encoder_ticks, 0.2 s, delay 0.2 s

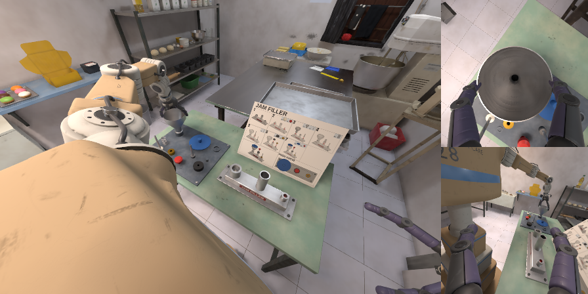R joints 78 32 -89 73 -52 71 110, 348 -71 1096, -50 85 -14, 84 52 16, 126, tips 0 -74 146, 0 74 147. L joints 68 81 -78 40 -61 -1 -161, 278 810 942, 19 30 -93, 86 -52 1, 123, tips 0 71 147, 0 -69 147. Torso joints 568. Base. Head 54 47. Camera 65 67 1438, 41 55 -73, 80 -59 0
2932,2414,1040,2879,1459,2852,3300,126,0,-74,146,0,74,147,2818,2974,1164,2505,1358,2042,211,123,0,71,147,0,-69,147,568,0,0,2048,2657,2577

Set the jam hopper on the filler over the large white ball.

2932,2414,1040,2880,1459,2852,3299,126,0,-74,146,0,74,147,2866,2986,1175,2514,1313,2009,193,108,0,52,151,0,-40,152,568,0,0,2048,2657,2577
